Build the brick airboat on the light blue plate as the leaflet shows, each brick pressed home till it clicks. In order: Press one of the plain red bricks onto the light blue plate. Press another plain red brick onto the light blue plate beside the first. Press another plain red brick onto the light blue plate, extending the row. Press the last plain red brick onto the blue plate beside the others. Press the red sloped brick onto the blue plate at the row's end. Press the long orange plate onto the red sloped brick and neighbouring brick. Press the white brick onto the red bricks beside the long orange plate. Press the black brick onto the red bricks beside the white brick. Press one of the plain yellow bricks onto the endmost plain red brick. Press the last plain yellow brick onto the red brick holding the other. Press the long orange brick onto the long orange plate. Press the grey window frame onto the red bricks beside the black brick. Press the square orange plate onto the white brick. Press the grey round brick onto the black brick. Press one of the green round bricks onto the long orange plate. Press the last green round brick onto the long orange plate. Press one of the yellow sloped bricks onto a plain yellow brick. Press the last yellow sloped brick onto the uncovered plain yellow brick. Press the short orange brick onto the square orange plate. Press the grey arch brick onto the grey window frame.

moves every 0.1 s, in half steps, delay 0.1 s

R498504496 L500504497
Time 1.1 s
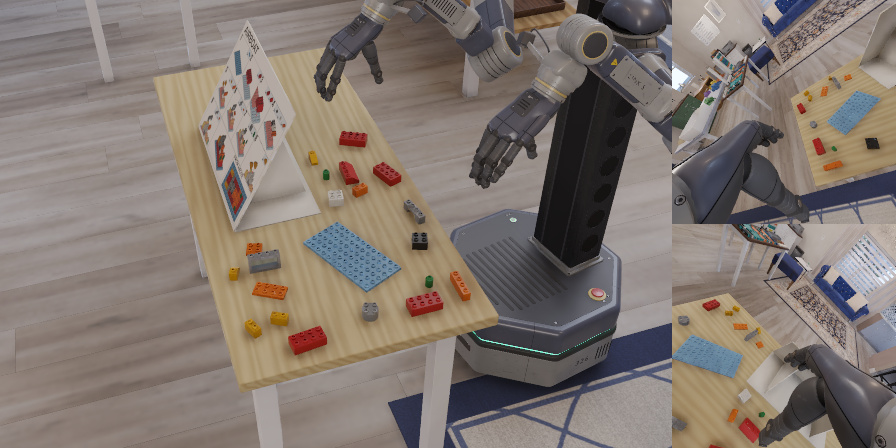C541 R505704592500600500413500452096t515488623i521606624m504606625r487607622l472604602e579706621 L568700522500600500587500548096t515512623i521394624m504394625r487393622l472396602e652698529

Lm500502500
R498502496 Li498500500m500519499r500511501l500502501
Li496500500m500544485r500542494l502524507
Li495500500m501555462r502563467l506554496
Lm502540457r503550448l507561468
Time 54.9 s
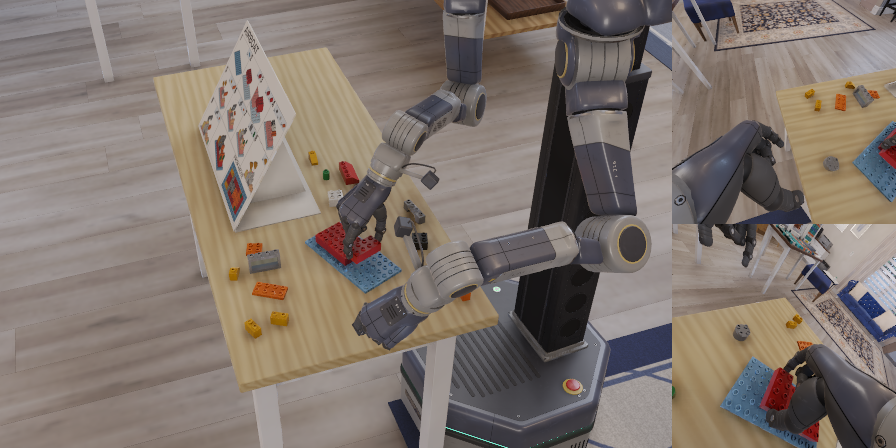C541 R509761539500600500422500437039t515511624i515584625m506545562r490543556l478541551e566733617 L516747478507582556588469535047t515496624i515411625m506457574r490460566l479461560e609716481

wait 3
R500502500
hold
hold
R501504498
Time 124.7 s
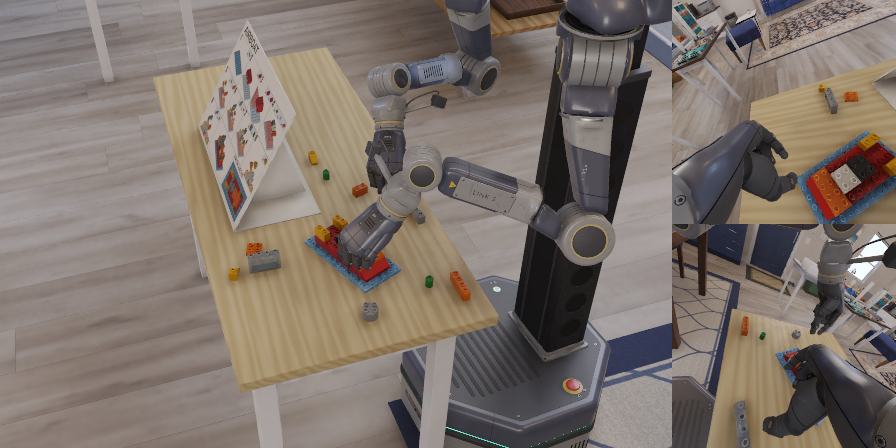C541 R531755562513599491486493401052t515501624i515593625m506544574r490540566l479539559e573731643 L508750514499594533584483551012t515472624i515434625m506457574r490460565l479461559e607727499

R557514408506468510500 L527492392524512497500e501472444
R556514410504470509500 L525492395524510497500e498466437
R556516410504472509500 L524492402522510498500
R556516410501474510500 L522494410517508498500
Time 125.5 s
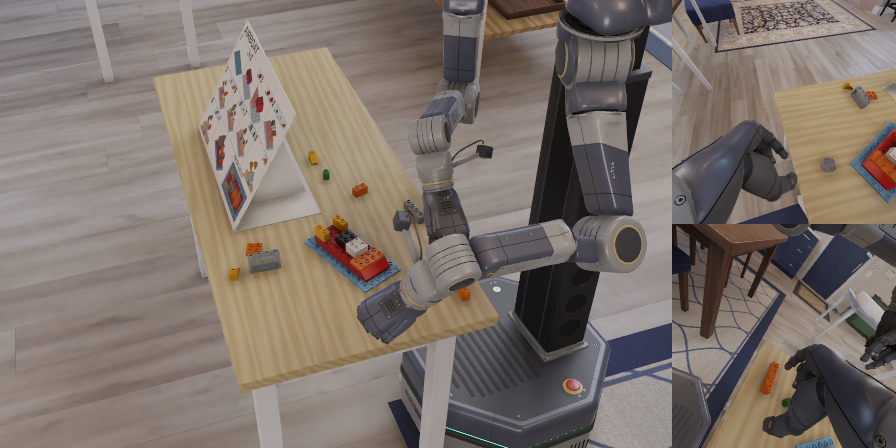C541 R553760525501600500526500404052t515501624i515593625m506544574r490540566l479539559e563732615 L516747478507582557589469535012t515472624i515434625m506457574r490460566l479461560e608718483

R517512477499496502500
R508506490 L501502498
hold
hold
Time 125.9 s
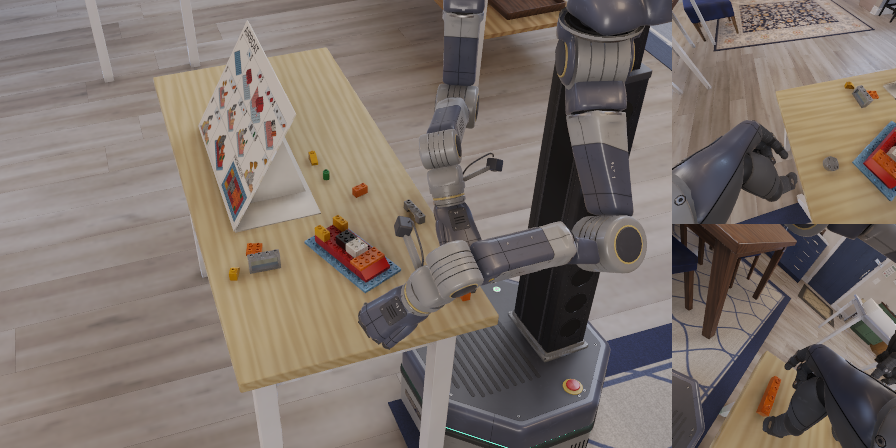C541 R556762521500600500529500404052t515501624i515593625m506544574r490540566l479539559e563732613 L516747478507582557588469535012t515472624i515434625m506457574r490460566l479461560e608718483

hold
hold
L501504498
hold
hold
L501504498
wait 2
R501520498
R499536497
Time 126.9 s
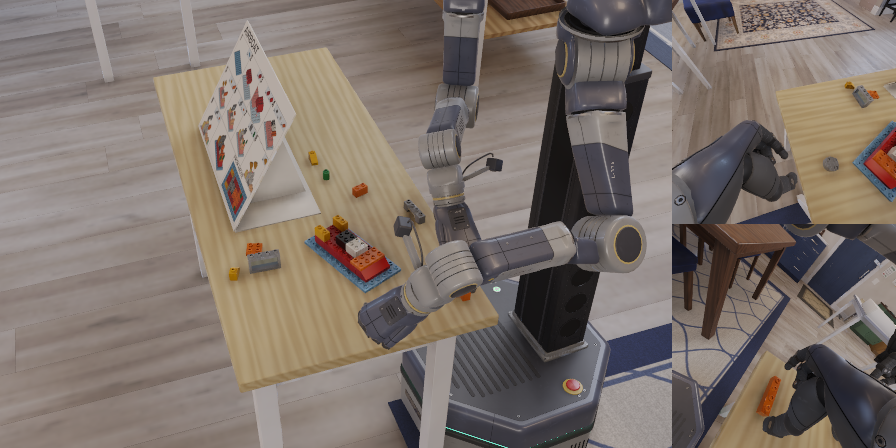C541 R555763521500600500529500404052t515501624i515593625m506544574r490540566l479539559e563732614 L516747478507582556588469535012t515472624i515434625m506457574r490460566l479461560e608718483

R499538497
R502532496
R504522497
hold
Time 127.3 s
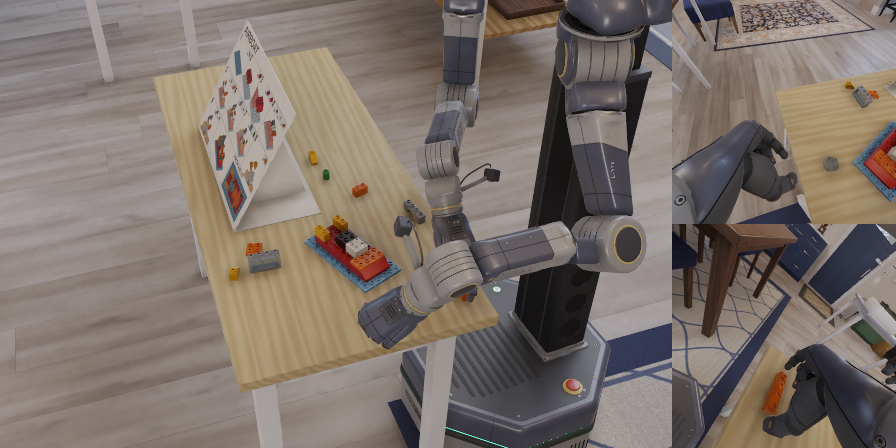C541 R555770521500600500529500404052t515501624i515593625m506544574r490540566l479539559e563732615 L516747478507582556588469535012t515472624i515434625m506457574r490460566l479461560e608718483

hold
hold
Rt500509500i500490500
Rt500504501i500495501
Rt500514500i501486500m500500498r500500498l500501499
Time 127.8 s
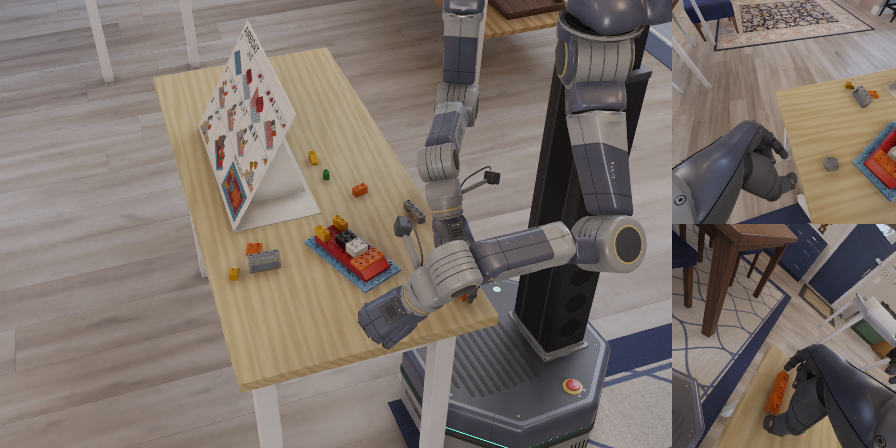C541 R555770521500600500529500404044t515506625i515586625m506544574r490540566l479539559e563732615 L516747478507582556588469535012t515472624i515434625m506457574r490460566l479461560e608718483

Rt500504500i500495500m500500501r500500501l500501500
Rt500498500i500501500m500500501r500500501
Rt501510499i501490499m500500499r500500499l500500499
Rt501523497i502477497m500500497r500500497l500500497
Rt502531495i503470494m500500497
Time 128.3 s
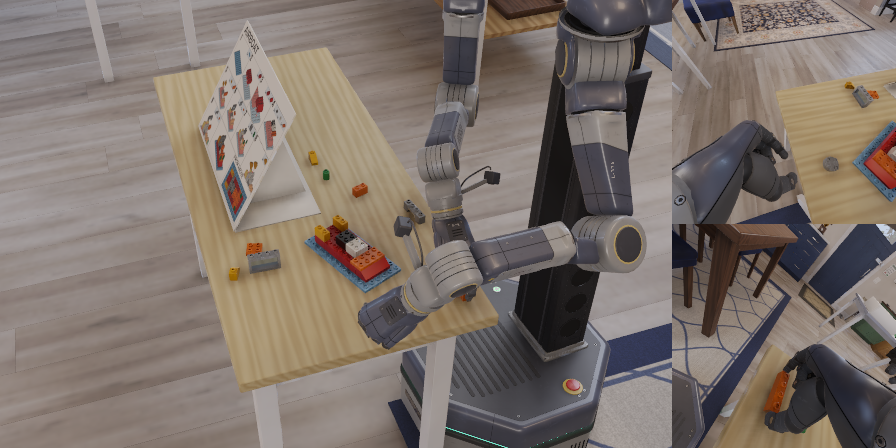C541 R555770521500600500529500404039t515509625i515583625m506544573r490540565l479539559e563732615 L516747478507582556588469535012t515472624i515434625m506457574r490460566l479461560e608718483

R501492498t502529496i503472495m500500497r500500497l501501497
R501474498t502529495i503470494m500500497r500500497
R498452499500510500500t502527496i502473495m500500497l501501498
R490432501500524500500t502525496i501475496m500500497r500500497l500500498
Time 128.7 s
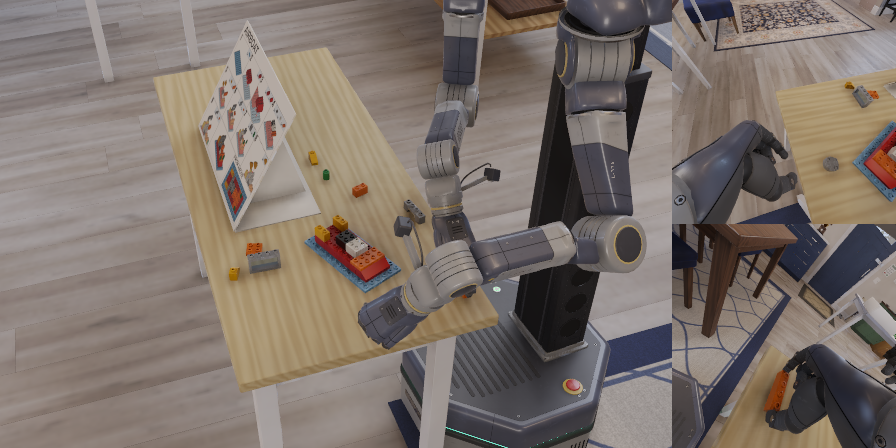C541 R555766521500600500528500404038t515510625i516582625m506544569r490540561l479540555e563732614 L516747478507582556588469535012t515472624i515434625m506457574r490460566l479461560e608718483

R470438509500536500500t502523497i501476496m500500497l500500498
R447464517502546501500t501522497i501478497m500500497r500501497l500500498
R431488522503552499500t501521497i502479497m500500497l500501498
R430498523501554498500t501520498i502480498m500500497r500501498
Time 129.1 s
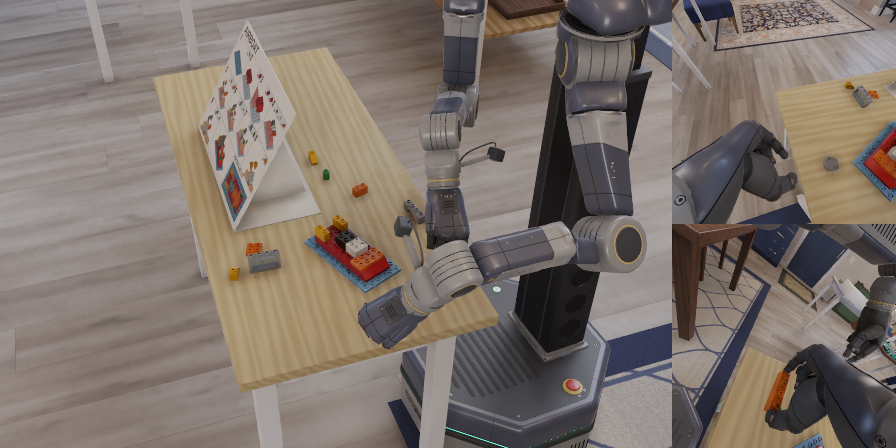C541 R546754525500600500499500400038t515510625i514582625m506544565r490541558l479541552e563733616 L516747478507582557588469535012t515472624i515434625m506457574r490460566l479461560e608718483

R433502523500552500500t500519498i502481498m500501498r500501498l500501499
R436504522502552501500
R433504523502552501500r500501499
R431502522499552502500
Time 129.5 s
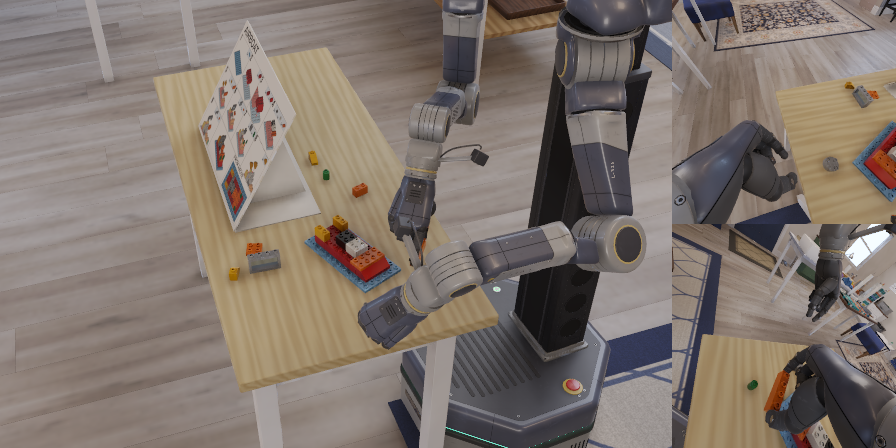C541 R531754530501600500460501408039t515510624i515583625m506545563r490542556l478542551e564733618 L516747478507582556588469535012t515472624i515434625m506457574r490460566l479461560e608718483

R430502523499550502500
R430504523502546501500
R439508519502538501500
R454514513500526500500
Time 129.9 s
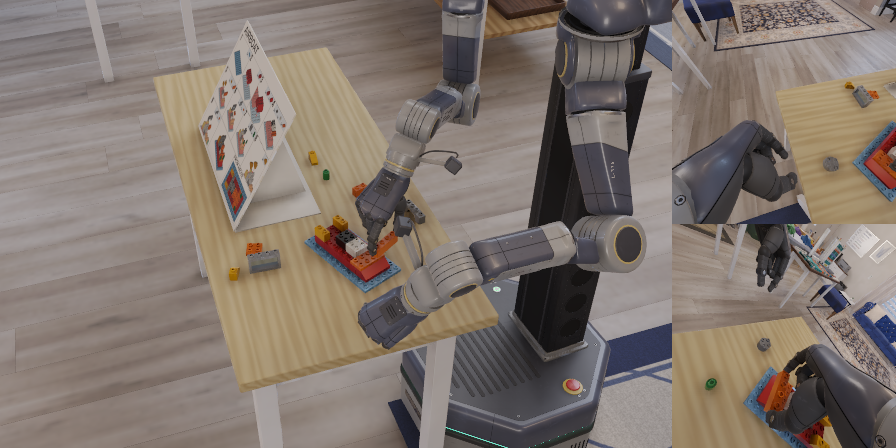C541 R515754536500600500430500429039t515510624i515583625m506545563r490542556l478542551e563733617 L516747478507582556588469535012t515472624i515434625m506457574r490460566l479461560e608718483

R473516508500514500500
hold
R501504498
hold
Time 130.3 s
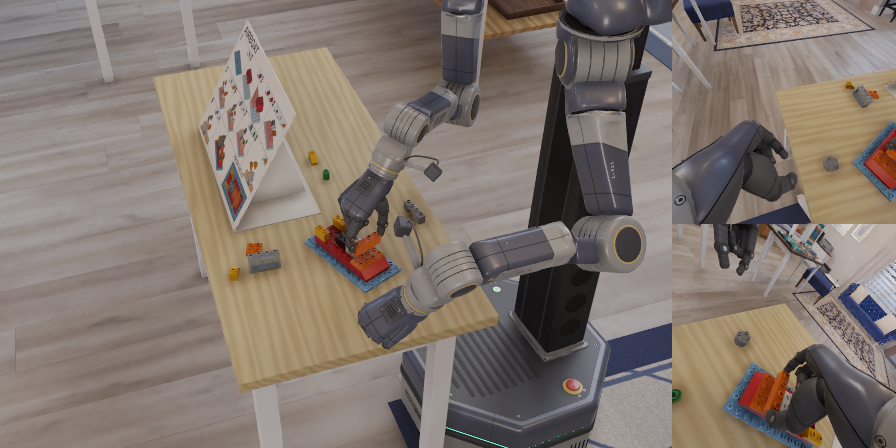C541 R510756537500600500424500436039t515510624i515583625m506545563r490542556l478542551e563733617 L516747478507582556588469535012t515472624i515434625m506457574r490460566l479461560e608718483

hold
R502514496
R502524496
R501524498500502500500
R501516498
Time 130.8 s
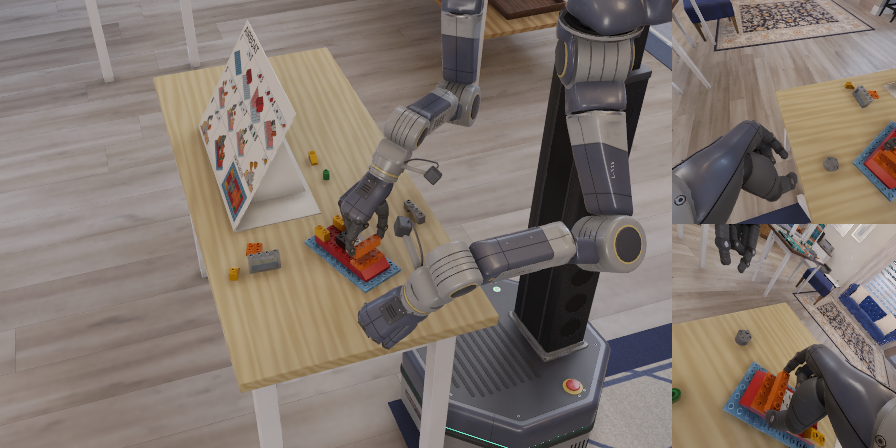C541 R510759537500600500423500436039t515510624i515583625m506545563r490542556l478542551e563733618 L516747478507582557588469535012t515472624i515434625m506457574r490460566l479461560e608718483

R502512496
R502510496
R500506500
R499504502
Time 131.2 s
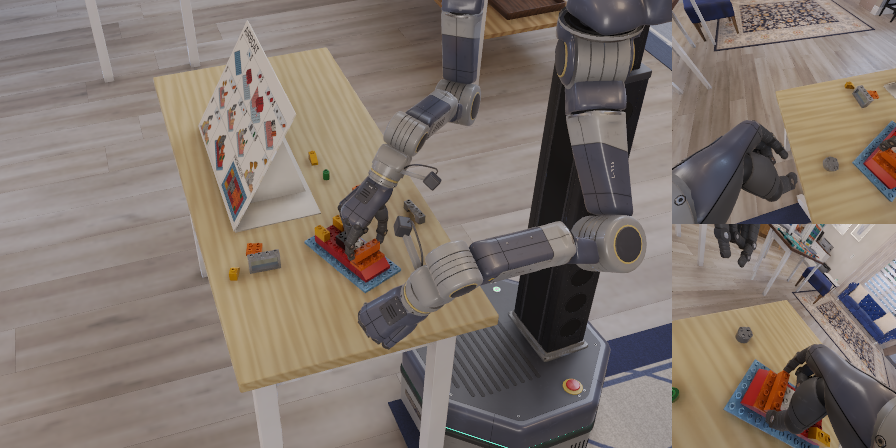C541 R510761537500600500423500436039t515510624i515583625m506545563r490542556l478542551e563733618 L516747478507582556588469535012t515472624i515434625m506457574r490460566l479461560e608718483

R500506500
R504508497
R504510497
R504514497
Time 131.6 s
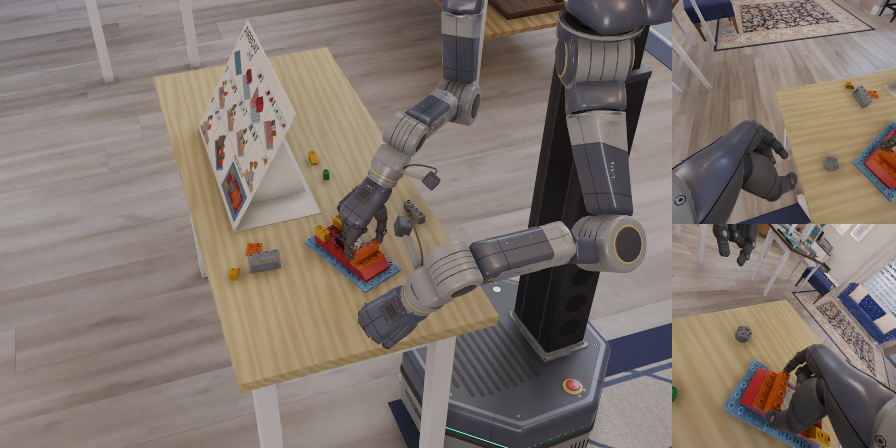C541 R509761538500600499423499436039t515510624i515583625m506545563r490542556l478542551e563733618 L516747478507582556588469535012t515472624i515434625m506457574r490460566l479461560e608718483

R504520497
R503522499
R503520499
hold
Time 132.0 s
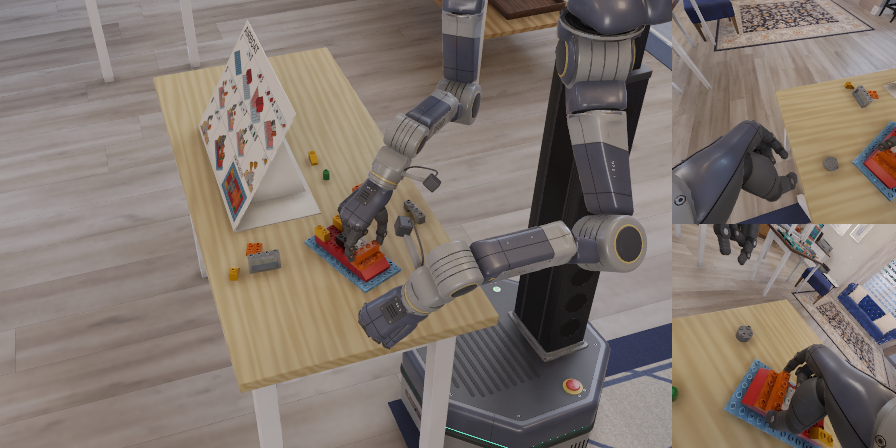C541 R509762537499600499423499436039t514509624i514582625m506545563r490542556l478542551e563733619 L516747478507582556588469535012t515472624i515434625m506457574r490460566l479461560e608718483

hold
R503512499t501510500i501490500
R503510499t501500500i500500501
R503508499t500499500i500501500
R503504499t500498500i500502500
R504500497t500497500i500503500
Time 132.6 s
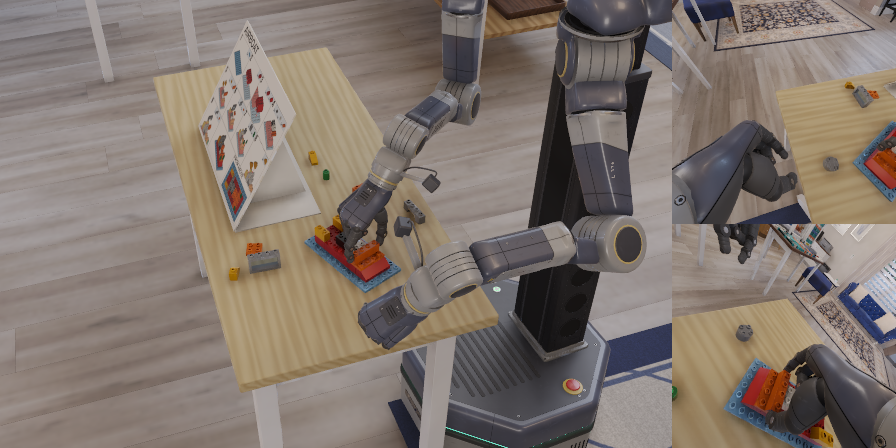C541 R509763538500600500423500436042t514508624i514584626m506545563r490542556l478542551e563733619 L516748478507582557588469535012t515472624i515434625m506457574r490460566l479461560e608718483

R502494496t500492500i500508500m500499503r500499502l500499501
R496476498t500494500m500500506r500499506l500500503e509500505
R483458498500502500500m500500506r500500505l500499503
R450464495500510500500i501501500m500500506r500499503l501497504
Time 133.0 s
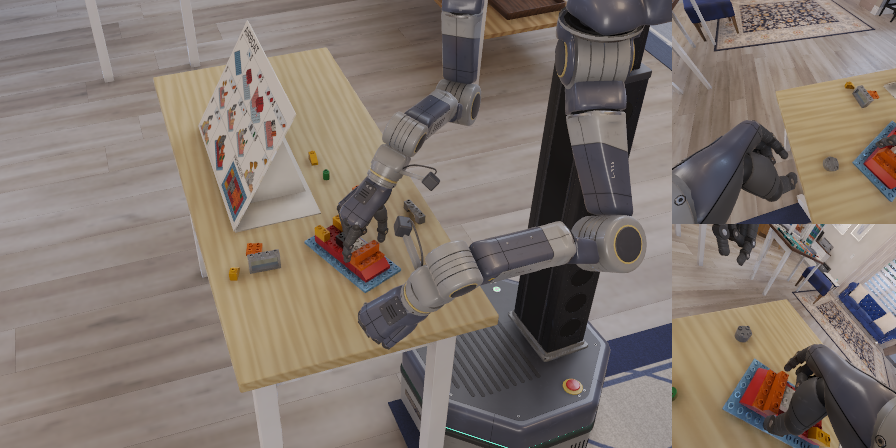C541 R508759538500600500423500436052t514501624i514592626m506544567r490541560l478541553e564733616 L516747478507582556588469535012t515472624i515434625m506457574r490460566l479461560e608718483

R416482499502518501500m500499505r500500502l501498504
R400496500502526501500m500499504r500500502l501499504
R394500499500530500500r500500502
R394502499500532500500r500500502l500500502
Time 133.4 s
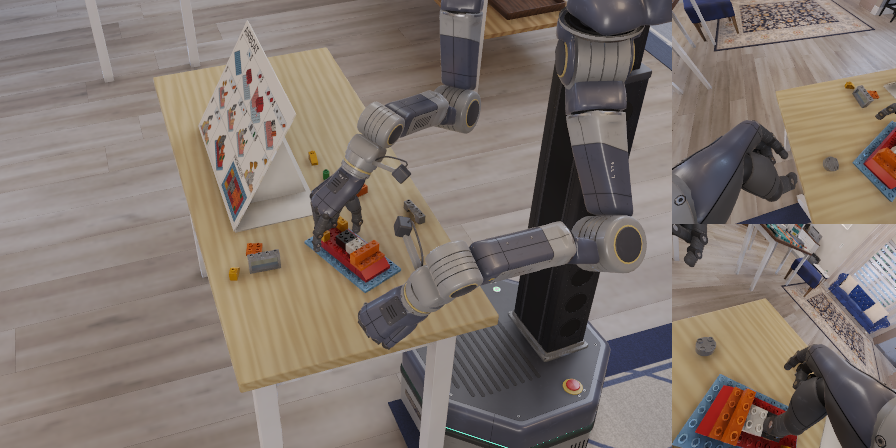C541 R490755538500600500414500449052t514501624i515592626m506543573r490541563l479539558e558729603 L516747478507582556588469535012t515472624i515434625m506457574r490460566l479461560e608718483

R395502500500532500500r500500502
R402502499500528500500
R412506498499524502500r500499501
R435518498499518502500r500499501
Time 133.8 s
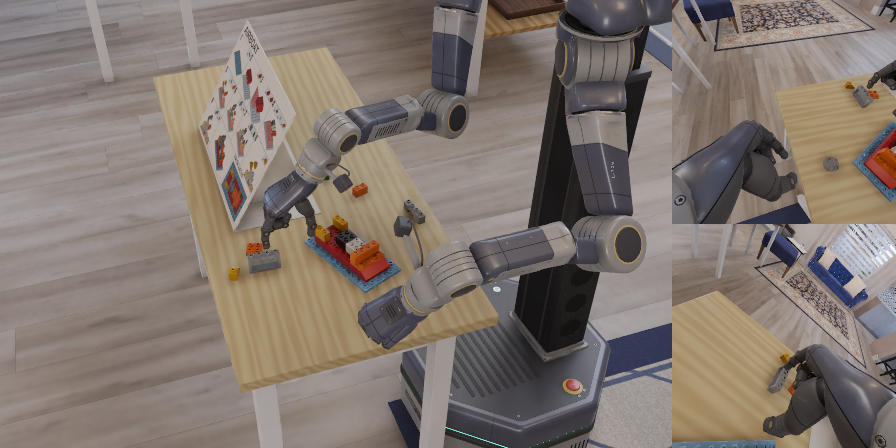C541 R467755538501600500405501469052t514501624i515592626m506543574r490541565l479539559e549723592 L516747478507582556588469535012t515472624i515434625m506457574r490460566l479461560e608718483

R462526499499510502500
R485520499501504503500
R497508496
hold
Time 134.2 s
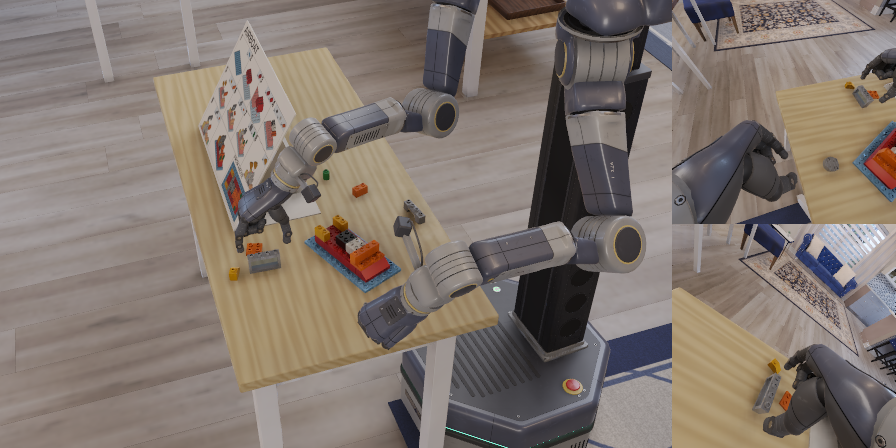C541 R459759538500600500403500475052t514501624i515592626m506543574r490540566l479539559e546722590 L516747478507582556588469535012t515472624i515434625m506457574r490460566l479461560e608718483

hold
R502518496
R501534494500502500500
R500538496
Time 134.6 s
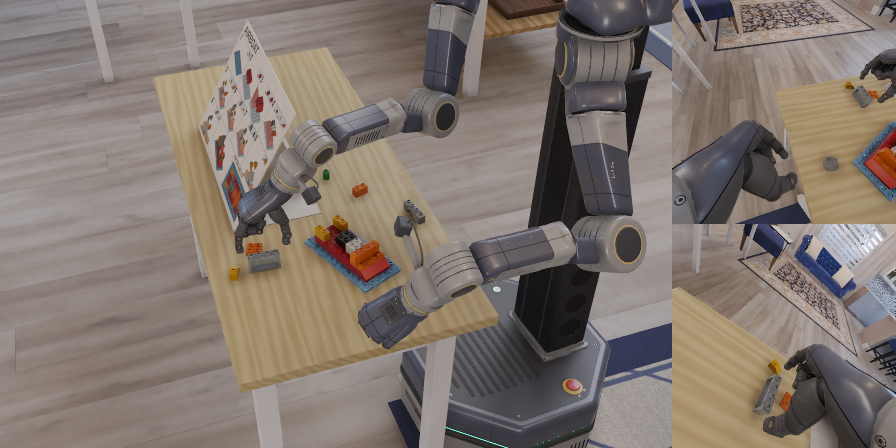C541 R459761538500600500403500475052t514501624i515592626m506543574r490540566l479539559e546722590 L516747478507582557588469535012t515472624i515434625m506457574r490460566l479461560e608718483

R502532496
R502520496
hold
hold
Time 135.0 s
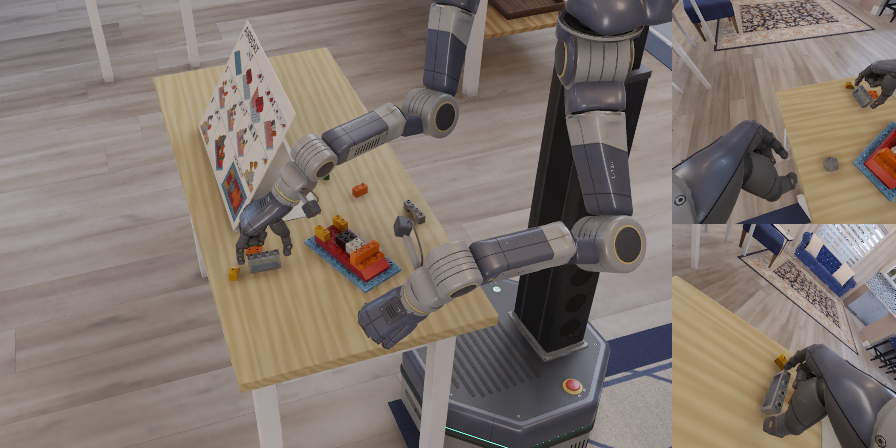C541 R459766537500600500403500476052t514501624i515592626m506543574r490540566l479539559e546722591 L516747478507582556588469535012t515472624i515434625m506457574r490460566l479461560e608718483

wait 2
Rt501504500i500497500
Rt501512500i500490500
R503502499i500490500
Rt500502500i500499500
Rt500511499i500490499m500500499r500501498l500500499
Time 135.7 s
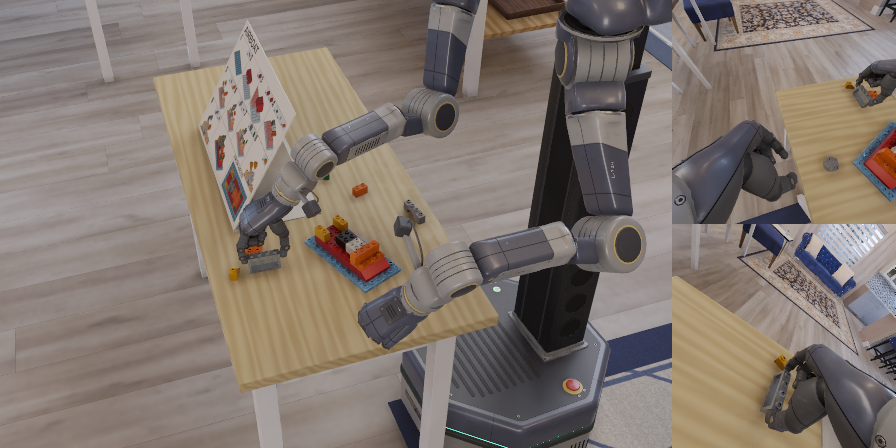C541 R459766538500600500403500476041t515509624i515586626m506543574r490540566l479539559e546722591 L516747478507582556588469535012t515472624i515434625m506457574r490460566l479461560e608718483

Rt501523497i502477497m500500497r500500497l501500497
R502498496t502531495i503469495
R502478496t502529495i503471495m500500497r500500497l501501497
R504454497500498500500t502530495m500500497r500500497
R512430502500490500500t502528495i502473495m500500497l500500498
